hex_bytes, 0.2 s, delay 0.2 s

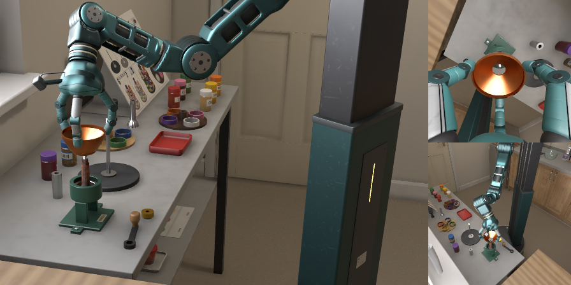R -266 556 1411, 0 100 0, 6 0 100, 89, tips 0 -55 153, 45 26 152, -44 26 152. Base. Camera 774, 1 38 93, 100 -4 0

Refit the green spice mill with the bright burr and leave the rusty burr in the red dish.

7CF8357DC81F8468477EC800800800800800800800800800800800800
